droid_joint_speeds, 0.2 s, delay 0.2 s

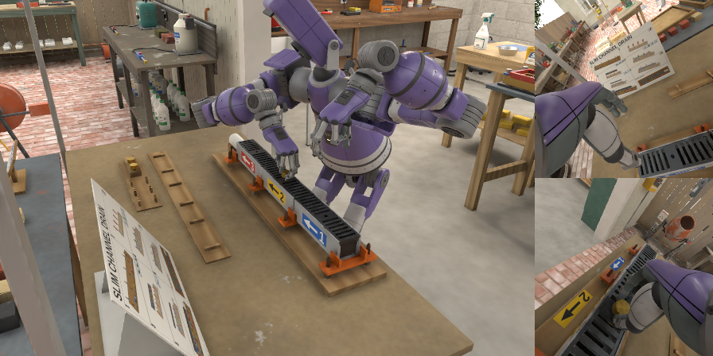R joints 104 21 -67 119 76 -76 14, 381 95 136, 0 0 -100, 19 98 0, 20, tips 14 29 124, 24 64 125, 6 64 125, -11 43 56. L joints 147 73 -81 106 93 -88 24, 479 322 318, 0 0 -100, -99 17 0, 71, tips 15 -4 125, 24 -90 125, 6 -90 126, -10 -40 66. Torso joints 394. Base. Camera 1237 850 728, -63 -62 -47, -70 72 0

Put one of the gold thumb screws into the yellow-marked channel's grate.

[0.38, -0.58, -0.42, 0.04, -0.51, -1.26, 2.49, 0.95, 0.000, 0.000, 0.000, 0.000, 0.000, 0.000, 0.000, 0.000, 0.000, 0.000, 0.000, 0.000, 0.01, 0.00, 0.01, -0.01, 0.00, -0.01, -0.01, 0.25, 0.000, 0.000, 0.000, 0.000, 0.000, 0.000, 0.000, 0.000, 0.000, 0.000, 0.000, 0.000, -0.003, 0.000, 0.000, 0.00]
